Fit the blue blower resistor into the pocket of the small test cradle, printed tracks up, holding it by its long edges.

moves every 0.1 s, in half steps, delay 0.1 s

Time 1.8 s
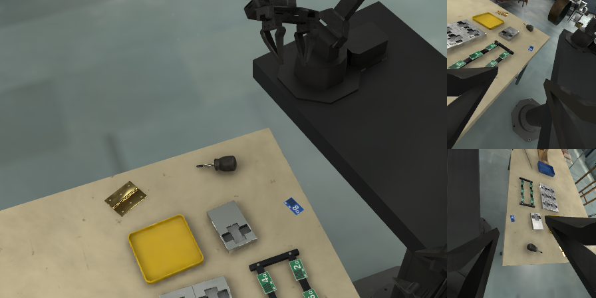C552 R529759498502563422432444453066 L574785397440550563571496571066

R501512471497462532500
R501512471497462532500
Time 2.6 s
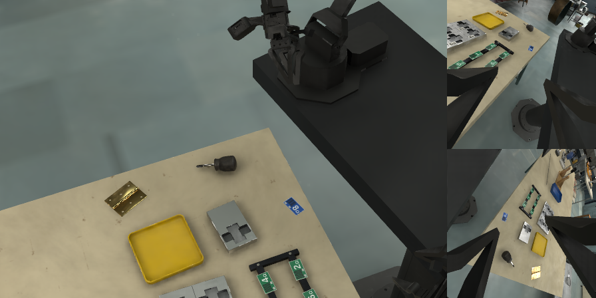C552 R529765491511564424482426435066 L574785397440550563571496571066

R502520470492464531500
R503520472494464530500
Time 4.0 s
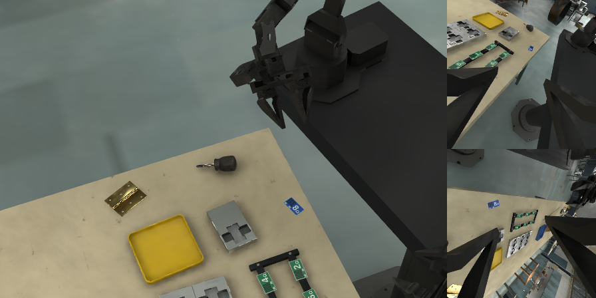C552 R530783477525566429570437465066 L574785397440550563571496571066

R506532475491462530500
R504530473491462530500
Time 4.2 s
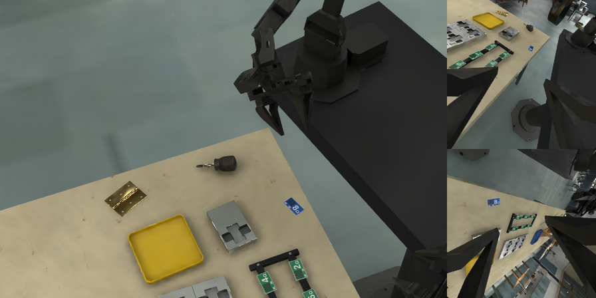C552 R530786475527567431578443475066 L574785397440550563571496571066

R501526471488464531500
R499522470487464532495
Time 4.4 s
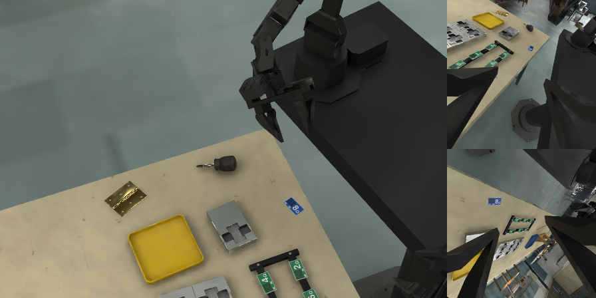C552 R531790474529568433585449485066 L574785397440550563571496571066

R497520470484464533500
R497524470485462531489
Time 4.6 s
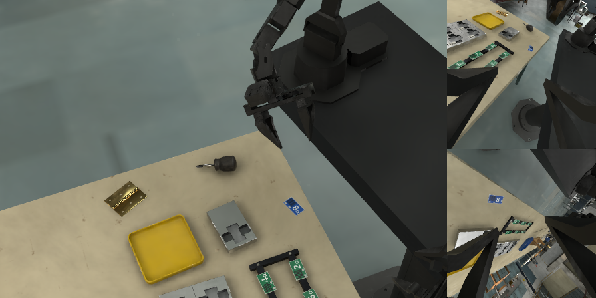C552 R531793473529569433590457496066 L574785397440550563571496571066

R497530470486462530500
R497532470488462531484
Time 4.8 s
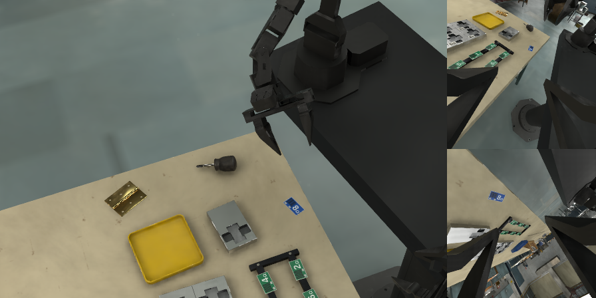C552 R531796471531569435593465507062 L574785397440550563571496571066

R498534472488462531500
R500536473486462530494
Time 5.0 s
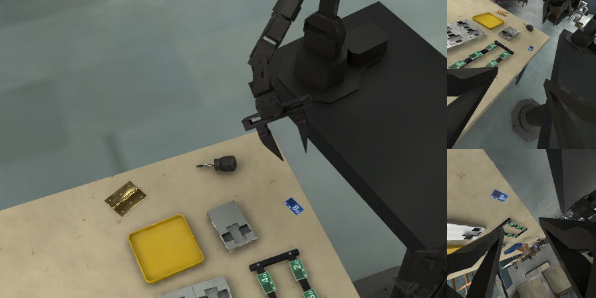C552 R531800470532570437595473518050 L574785397440550563571496571066

R501538474486462530500
R501540474486462530500
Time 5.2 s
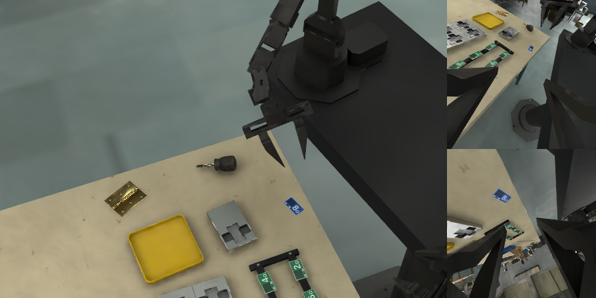C552 R531804469533571438594482530044 L574785397440550563571496571066

R500536476487464528500
R501530478488468523500
